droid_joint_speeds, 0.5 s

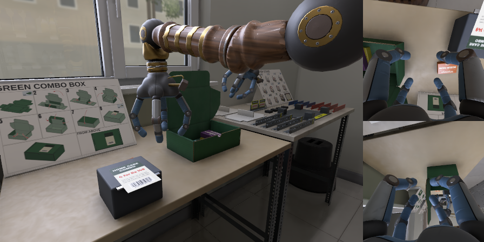R joints 62 64 -114 88 99 -43 -109, 661 -200 952, 12 61 -78, -60 68 43, 53, tips 0 -36 179, 37 0 179, 0 36 179, -36 0 179. L joints -7 5 12 97 0 -104 -44, 563 268 877, -4 -1 -100, -77 64 3, 97, tips 0 59 179, 58 0 179, 0 -58 179, -58 0 179. Torso joints 579. Base. Camera 57 583 1067, 76 -59 -26, -62 -79 -1

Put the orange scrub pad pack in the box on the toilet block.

[0.00, 0.00, 0.00, 0.01, 0.00, 0.00, 0.00, 0.73, 0.000, 0.000, 0.000, 0.000, 0.000, 0.000, 0.000, 0.000, 0.000, 0.000, 0.000, 0.000, 0.16, 0.26, 0.29, -0.34, -0.14, 0.07, -0.29, 0.50, 0.000, 0.000, 0.000, 0.000, 0.000, 0.000, 0.000, 0.000, 0.000, 0.000, 0.000, 0.000, -0.001, 0.000, 0.000, 0.000]
